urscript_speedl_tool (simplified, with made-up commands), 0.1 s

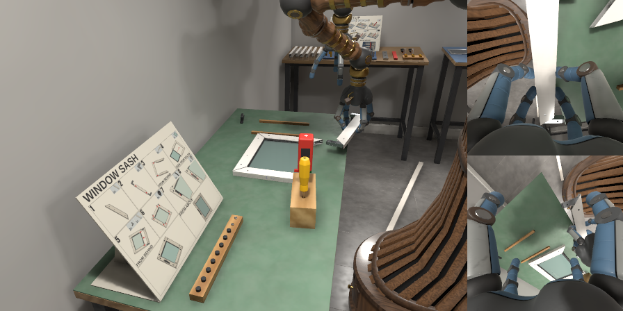R 434 425 1537, 0 100 -1, -18 -1 -98, 195, tips 0 -109 179, 110 0 179, 0 109 179, -110 0 179. L 465 598 1359, 0 100 0, -98 0 -18, 48, tips 0 35 178, 34 -4 177, 3 -32 177, -35 4 176. Base. Camera 653, -3 46 89, 100 6 0

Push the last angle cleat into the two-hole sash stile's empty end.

right: speedl(in_tool([0.000, 0.000, 0.000, 0.00, 0.00, 0.00]), a=5)
right: rq_move(0)
right: set_thumb([0.000, 0.000, 0.000])
right: set_index([0.000, 0.000, 0.000])
right: set_middle([0.000, 0.000, 0.000])
right: set_ring([0.000, 0.000, 0.000])
left: speedl(in_tool([0.000, 0.000, 0.000, 0.00, 0.00, 0.00]), a=5)
left: rq_move(212)
left: set_thumb([0.010, 0.000, 0.000])
left: set_index([0.000, 0.000, 0.000])
left: set_middle([0.000, 0.000, 0.000])
left: set_ring([0.000, 0.000, 0.000])
set_base([0.007, 0.007, 0.02])
